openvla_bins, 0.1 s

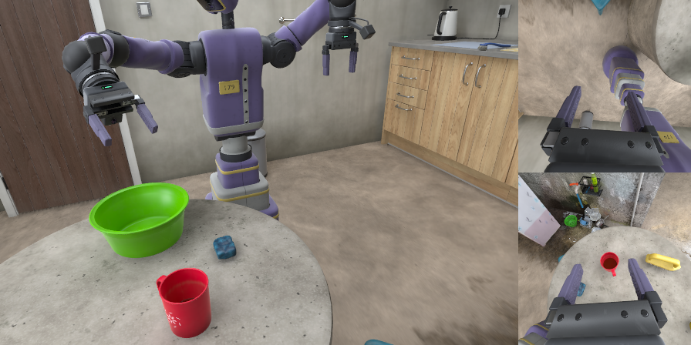R -212 -68 543, 58 76 -29, -73 33 -60, 68. L 216 -278 895, 5 90 44, -95 19 -26, 68. Camera 525, -5 -90 -44

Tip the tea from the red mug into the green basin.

129 133 131 128 128 128 255 128 133 131 128 128 128 255
